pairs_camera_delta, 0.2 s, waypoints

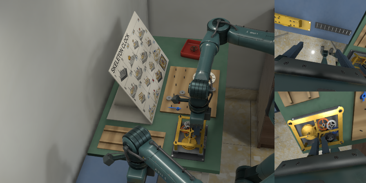R 222 145 1404, 7 73 68, 21 -68 70, 10. L 13 279 1123, 6 73 68, 22 -67 70, 110. Base. Camera 1139, -7 -73 -68

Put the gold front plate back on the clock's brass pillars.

R: position x=+0 y=+0 z=+0 rotation rx=-0.1 ry=-0.1 rz=+0.0 grip=+7 | base forward=+0 left=+0 turn_left=+0.0
